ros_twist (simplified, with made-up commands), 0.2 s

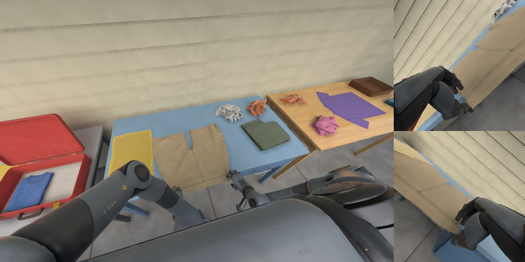R 326 -288 856, 34 4 -94, 93 12 34, 33, tips 17 22 124, 26 72 124, 6 71 124, -15 71 121. L 320 48 861, 37 18 -91, -93 -1 -38, 33, tips 17 -22 123, 26 -72 124, 6 -71 124, -15 -71 121. Base. Head -14 52. Camera 123 -19 1685, 60 -15 -78, -25 -97 0

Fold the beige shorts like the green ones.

right_twist: {linear: {x: -0.015, y: -0.010, z: 0.066}, angular: {x: -0.03, y: 0.20, z: -0.08}}
right_gripper: {position: 0.033}
right_thumb: {thumb_x: 0.000, thumb_y: 0.000, thumb_z: 0.000}
right_index: {index_x: 0.000, index_y: 0.000, index_z: 0.000}
right_middle: {middle_x: 0.000, middle_y: 0.000, middle_z: 0.000}
right_ring: {ring_x: 0.000, ring_y: 0.000, ring_z: 0.000}
left_twist: {linear: {x: -0.016, y: 0.017, z: 0.061}, angular: {x: 0.00, y: 0.00, z: 0.00}}
left_gripper: {position: 0.032}
left_thumb: {thumb_x: 0.000, thumb_y: 0.000, thumb_z: 0.000}
left_index: {index_x: 0.000, index_y: 0.000, index_z: 0.000}
left_middle: {middle_x: 0.000, middle_y: 0.000, middle_z: 0.000}
left_ring: {ring_x: 0.000, ring_y: 0.000, ring_z: 0.000}
cmd_vel: {linear: {x: 0.000, y: 0.000}, angular: {z: 0.00}}
head: {pan: 0.00, tilt: 0.00}
